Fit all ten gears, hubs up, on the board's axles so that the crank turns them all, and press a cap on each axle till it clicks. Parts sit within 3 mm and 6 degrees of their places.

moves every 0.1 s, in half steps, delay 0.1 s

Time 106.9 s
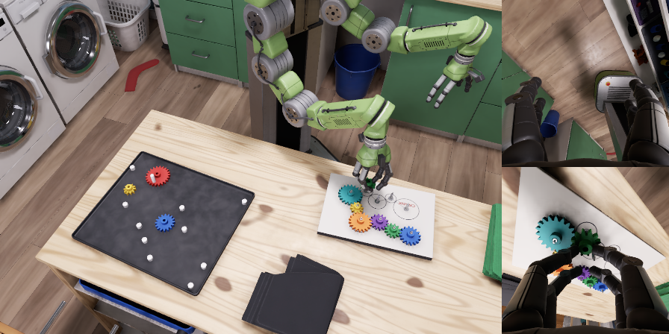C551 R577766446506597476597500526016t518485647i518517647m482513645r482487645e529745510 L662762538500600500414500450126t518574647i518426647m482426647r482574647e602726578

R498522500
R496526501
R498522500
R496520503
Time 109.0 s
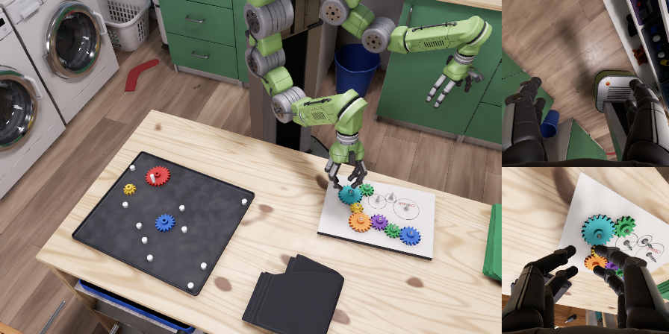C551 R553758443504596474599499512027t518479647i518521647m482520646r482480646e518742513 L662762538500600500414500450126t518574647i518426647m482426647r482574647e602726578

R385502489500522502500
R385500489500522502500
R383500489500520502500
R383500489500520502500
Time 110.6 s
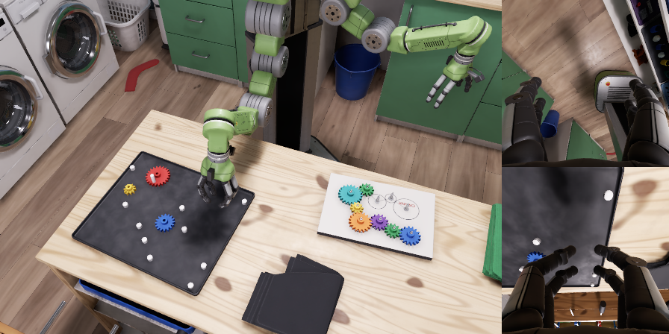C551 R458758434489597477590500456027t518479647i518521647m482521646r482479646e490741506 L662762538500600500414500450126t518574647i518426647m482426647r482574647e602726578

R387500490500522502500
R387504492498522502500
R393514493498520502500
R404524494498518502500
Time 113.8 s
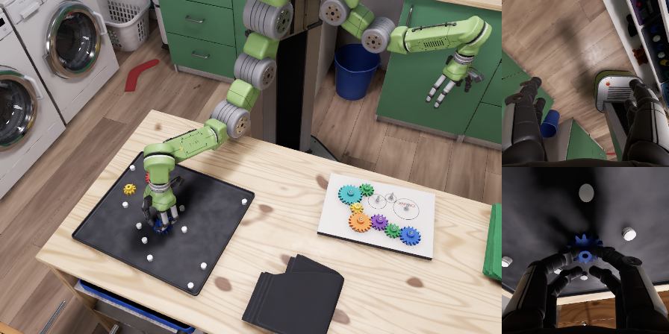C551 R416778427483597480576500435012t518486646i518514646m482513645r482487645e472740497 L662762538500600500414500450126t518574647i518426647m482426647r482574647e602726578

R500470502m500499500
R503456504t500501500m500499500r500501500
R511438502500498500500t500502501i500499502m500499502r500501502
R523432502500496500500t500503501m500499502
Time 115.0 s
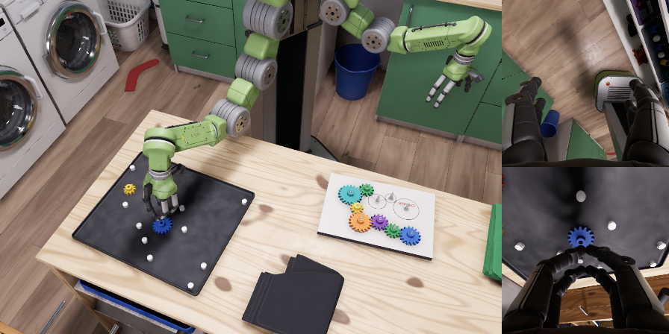C551 R419764427483597480577500437000t518494647i518508646m482507647r482493647e471736495 L662762538500600500414500450126t518574647i518426647m482426647r482574647e602726578

R495502505500514500500t500486500i500512500m500514500r500487500
R493508505500518500500t500489500i500511500
R493518505500518500500i500506500
R495524505498514500500
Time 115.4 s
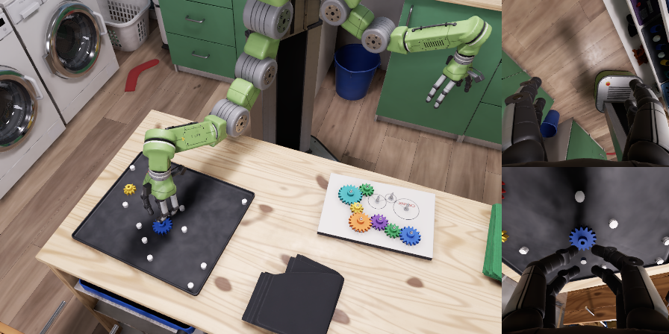C551 R418765427482597482571500430022t518481646i518518646m482518647r482481646e471737495 L662762538500600500414500450126t518574647i518426647m482426647r482574647e602726578

R498522502
R500514502500502500500
R500506502
hold
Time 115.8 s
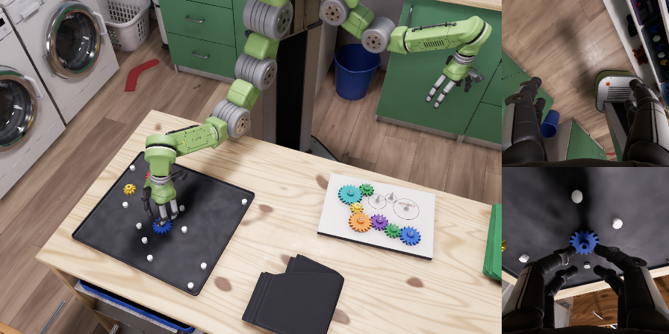C551 R417769428481597483567500426026t518479646i518521646m482521647r482479647e472738495 L662762538500600500414500450126t518574647i518426647m482426647r482574647e602726578

hold
hold
hold
R489512494
R477526485
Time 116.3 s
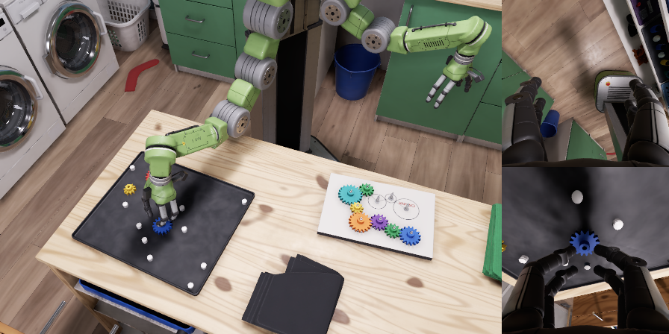C551 R417770428481597483567500426026t518479646i518521646m482521647r482479647e472738495 L662762538500600500414500450126t518574647i518426647m482426647r482574647e602726578

R480532487
R489528494t500502500i500498500m500497500r500503500
R496522499t500504500i500496500m500495500r500505500
R500514502t500504500m500495500
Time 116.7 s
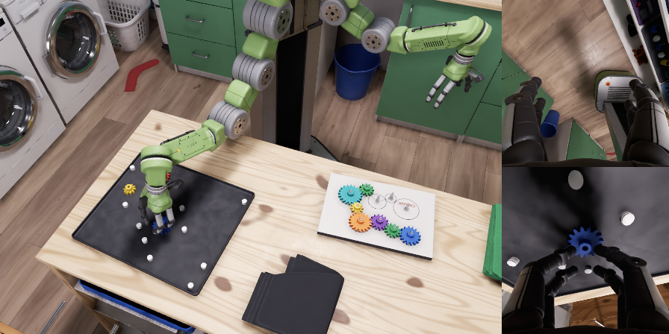C551 R413776425481597483567500426024t518480646i518520646m482520647r482481647e470738494 L662762538500600500414500450126t518574647i518426647m482426647r482574647e602726578

R501508504t500504500i500496500r500503500
Rt500503499i500496498m500495498r500505498
R500500502i500496499
Rt500503499i500495499m500496499r500504499
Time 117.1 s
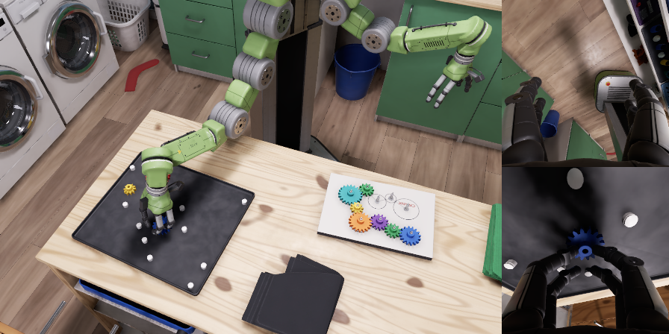C551 R413778425481597483567500426018t518484646i518517646m482514646r482486646e471738494 L662762538500600500414500450126t518574647i518426647m482426647r482574647e602726578

hold
hold
hold
R500494502
R500488502
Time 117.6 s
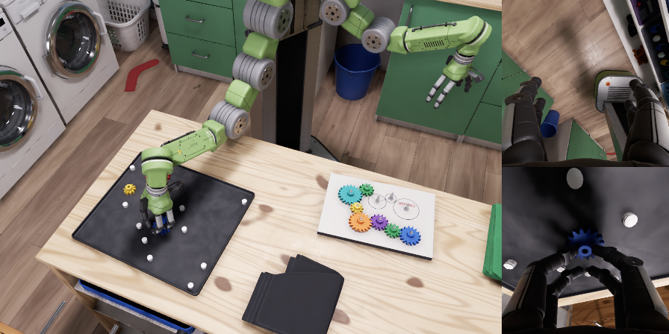C551 R413778425481597483567500426017t518483646i518516646m482511645r482489645e471738494 L662762538500600500414500450126t518574647i518426647m482426647r482574647e602726578

R500472502
R502454502
R511436502
R525426504500496500500
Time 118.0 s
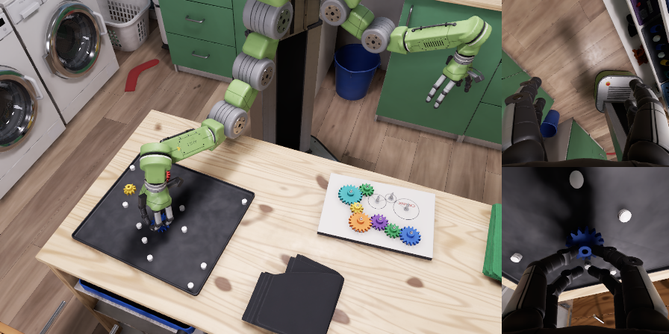C551 R414771425481597483567500426017t518484646i518516646m482511645r482489645e470737494 L662762538500600500414500450126t518574647i518426647m482426647r482574647e602726578

R547436504500490500500
R568454505500484500500
R582472507500482500500
R586484508502482498500
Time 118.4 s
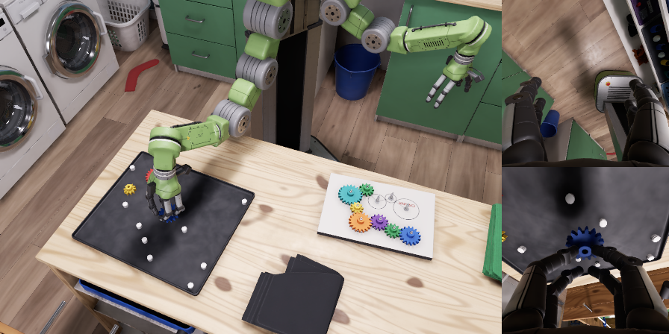C551 R424760425481596481573500431017t518484646i518516646m482511645r482489645e473736493 L662762538500600500414500450126t518574647i518426647m482426647r482574647e602726578

R588494508502482498500
R588498506502482498500
R588500508500480500500
R588500508500480500500
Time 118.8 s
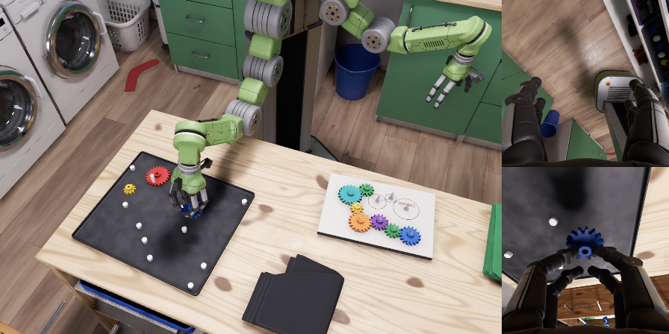C551 R442759426484597479581500441017t518484646i518516646m482511645r482489645e481739497 L662762538500600500414500450126t518574647i518426647m482426647r482574647e602726578

R588500508502482500500
R588500508502482498500
R588500508502480498500
R588500508500480498500
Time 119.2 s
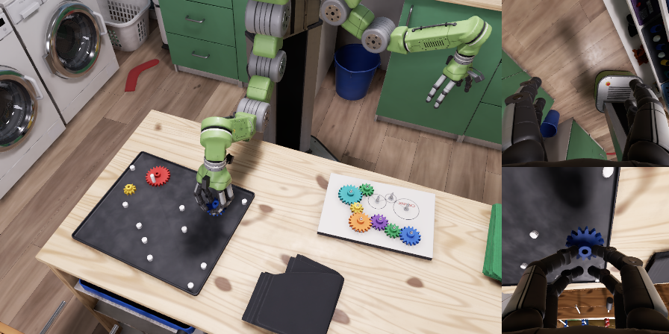C551 R460759428487597477588500452017t518484646i518516646m482511645r482489645e490741501 L662762538500600500414500450126t518574647i518426647m482426647r482574647e602726578

R588498506500482498500
R586498508500482498500
R584498506500482500500
R586500508502482500500
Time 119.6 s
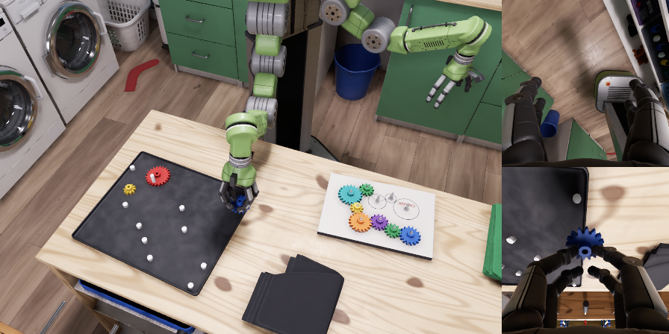C551 R478759429490596476593500464017t518484646i518516646m482511645r482489645e496742505 L662762538500600500414500450126t518574647i518426647m482426647r482574647e602726578

R586500508502480498500
R586500508500480498500
R586498508500482498500
R586498508500482500500
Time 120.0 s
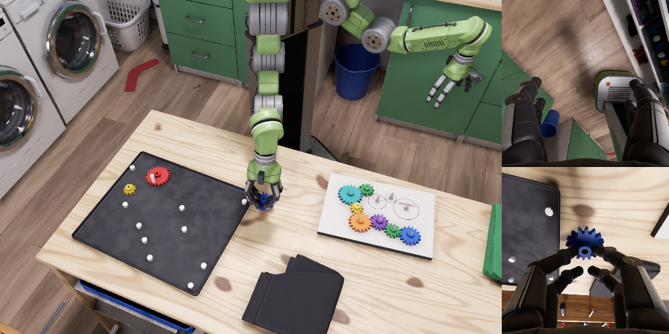C551 R497759430494597475597500477017t518484646i518516646m482511645r482489645e502743508 L662762538500600500414500450126t518574647i518426647m482426647r482574647e602726578

R586500508500482500500
R586500506500482498500
R584498506500480498500
R584496508500480498500
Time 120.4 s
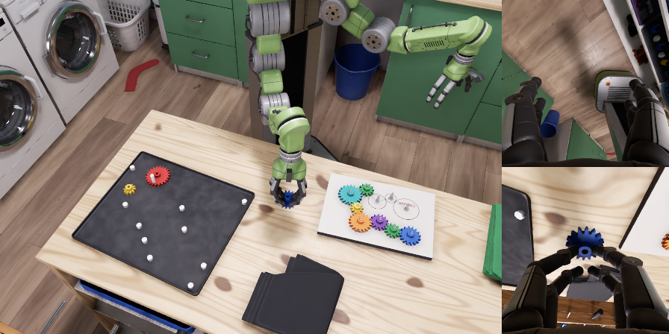C551 R515759431497597474599501490017t518484646i518516646m482511645r482489645e507743509 L662762538500600500414500450126t518574647i518426647m482426647r482574647e602726578

R584498508500482498500
R586500508500482498500
R586500508500482500500
R586498508500482500500
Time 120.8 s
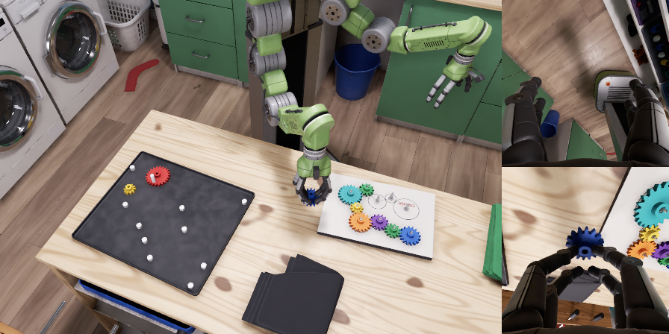C551 R533759432500597474600500503017t518484646i518516646m482511645r482489645e512743509 L662762538500600500414500450126t518574647i518426647m482426647r482574647e602726578

R584498508502482498500
R584498508500480498500
R584498508500480498500
R585498510500482498500
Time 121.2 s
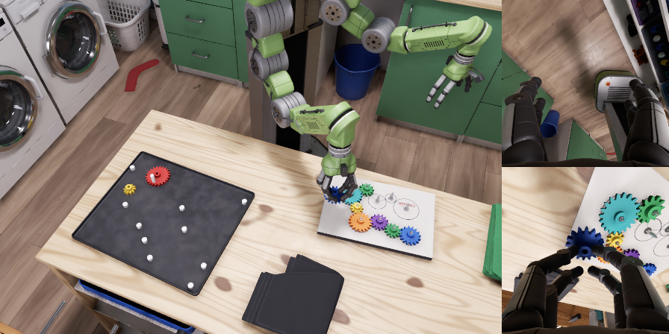C551 R551759434503597474599501516017t518484646i518516646m482511645r482489645e519742506 L662762538500600500414500450126t518574647i518426647m482426647r482574647e602726578

R584498508500482498500
R584498508500482498500
R584500508500480498500
R583504509500482498500
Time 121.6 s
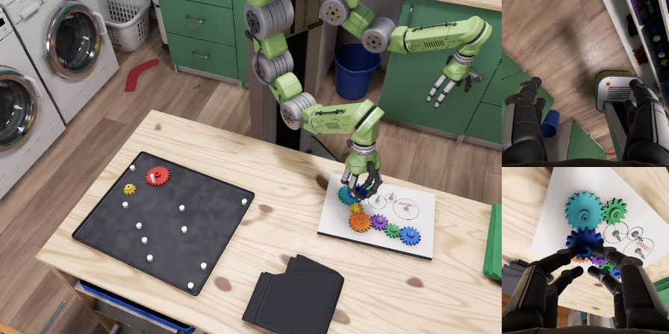C551 R569759435507597475596500529017t518484646i518516646m482511645r482489645e527741504 L662762538500600500414500450126t518574647i518426647m482426647r482574647e602726578

R574510508500484500500
R560514508500486500500
R537514506500490498500
R519514503
